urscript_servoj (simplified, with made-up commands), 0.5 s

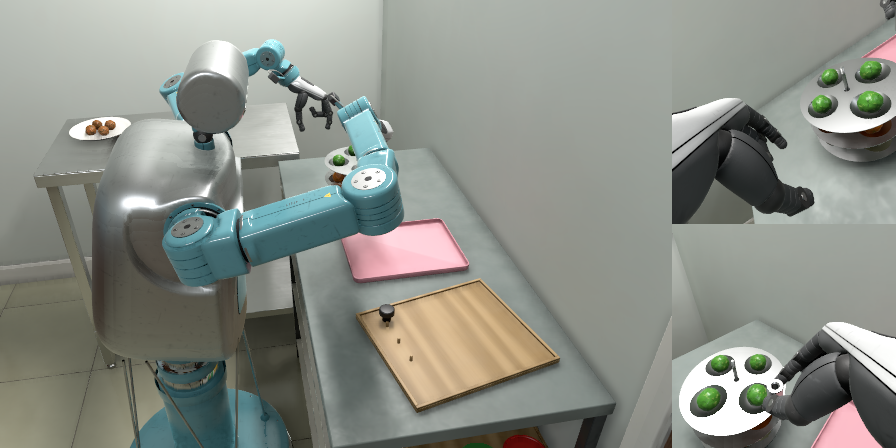R joints 116 7 -85 96 75 -52 90, 476 187 207, -23 57 -79, 93 36 -1, 6, tips 15 30 124, 16 57 126, 6 45 62. L joints 108 109 -69 125 102 -73 22, 386 425 176, 0 -20 -98, -100 0 0, 36, tips 15 -11 124, 15 -82 125, 6 -43 74. Torso joints 194. Base. Camera 211 -1045 793, 13 83 -54, 99 -16 -2
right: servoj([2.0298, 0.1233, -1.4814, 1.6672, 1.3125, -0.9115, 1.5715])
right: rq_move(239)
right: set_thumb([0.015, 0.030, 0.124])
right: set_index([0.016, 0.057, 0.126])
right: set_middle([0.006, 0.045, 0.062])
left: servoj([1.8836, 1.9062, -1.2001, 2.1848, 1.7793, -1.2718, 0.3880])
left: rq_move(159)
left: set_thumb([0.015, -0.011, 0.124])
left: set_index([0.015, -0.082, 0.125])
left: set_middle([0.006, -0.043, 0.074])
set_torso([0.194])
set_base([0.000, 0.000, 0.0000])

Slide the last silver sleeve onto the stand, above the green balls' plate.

right: servoj([2.0633, -0.1960, -1.5101, 1.2430, 1.4523, -0.8303, 1.3783])
right: rq_move(255)
right: set_thumb([0.016, 0.044, 0.120])
right: set_index([0.018, 0.044, 0.121])
right: set_middle([0.006, 0.044, 0.063])
left: servoj([1.8813, 1.9054, -1.2050, 2.1866, 1.7763, -1.2666, 0.3896])
left: set_thumb([0.015, -0.012, 0.124])
set_torso([0.196])
